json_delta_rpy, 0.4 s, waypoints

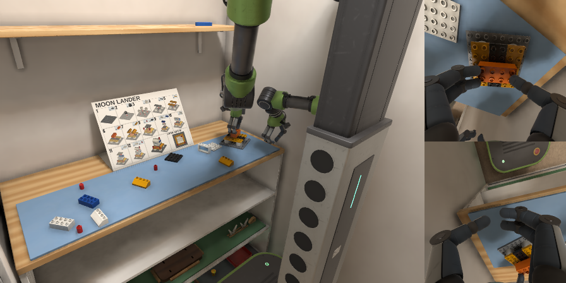R 290 -237 73, 0 0 -100, 15 99 0, 14, tips 0 -16 130, 12 15 131, -12 15 131. L 492 -184 70, 0 -1 -100, 42 -91 0, 44, tips 0 31 129, 12 -30 131, -12 -30 131. Base. Camera -391 725 626, 68 -58 -44, -64 -77 3

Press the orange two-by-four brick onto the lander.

{"right": {"grip": 0.12, "thumb": {"thumb_x": 0.0, "thumb_y": -0.2, "thumb_z": 0.1}, "index": {"index_x": 0.0, "index_y": 0.2, "index_z": 0.1}, "middle": {"middle_x": 0.0, "middle_y": -0.1, "middle_z": 0.0}}, "left": {"position": {"x": -1.5, "y": 1.3, "z": -4.0}, "grip": 0.23, "thumb": {"thumb_x": 0.0, "thumb_y": -7.8, "thumb_z": -2.8}, "index": {"index_x": 0.0, "index_y": 5.1, "index_z": -1.9}, "middle": {"middle_x": 0.0, "middle_y": 5.1, "middle_z": -1.9}}, "base": {"forward": 0.0, "left": -0.4, "turn_left": 0.0}}
